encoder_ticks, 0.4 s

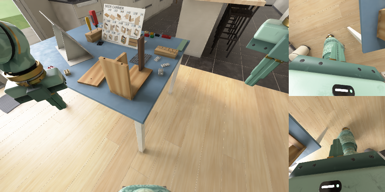R joints 136 63 -95 120 -111 131 -121, 401 -280 293, -1 -1 -100, -73 -69 1, 0. L joints 123 68 -100 129 138 -112 128, 401 280 181, 0 -1 -100, 51 -86 1, 0. Torso joints 232. Base. Head 0 50. Camera 190 0 481, 64 0 -77, 0 -100 0
3597,2761,972,3417,780,3541,671,0,3444,2820,911,3521,3614,777,3507,0,232,0,0,2048,2047,2618

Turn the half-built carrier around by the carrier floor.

3566,2743,1062,3379,846,3476,803,45,3444,2819,911,3521,3614,778,3507,5,232,0,0,2048,2047,2618
